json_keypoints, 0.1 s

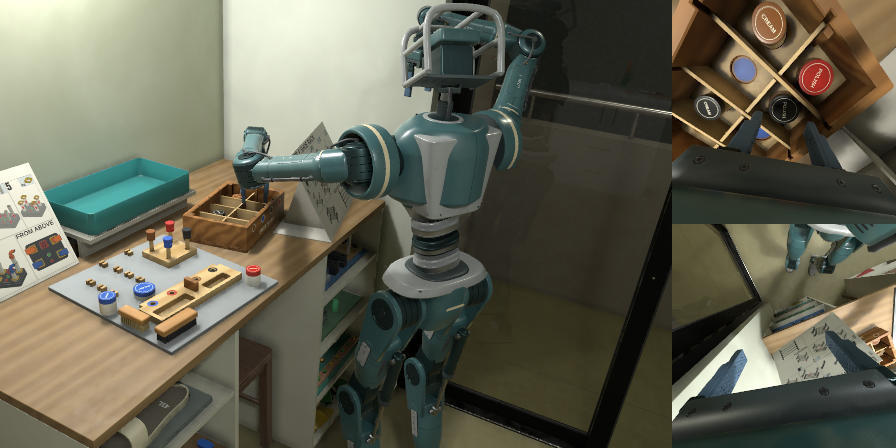R 329 -172 472, 0 1 -100, -34 94 1, 110. L 568 252 91, 1 0 -100, -32 -95 0, 59. Base. Camera -1042 1043 869, 74 -51 -43, -54 -84 7
{"right": {"points": [329.2, -172.6, 591.8, 351.1, -233.1, 471.4, 307.5, -110.7, 472.1]}, "left": {"points": [567.0, 252.2, 211.2, 555.0, 214.9, 91.1, 580.6, 289.3, 91.3]}, "base": [0.0, 0.0, 0.000]}

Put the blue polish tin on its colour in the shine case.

{"left": {"points": [557.4, 268.3, 244.1, 545.2, 231.2, 124.0, 570.7, 305.7, 124.2]}}
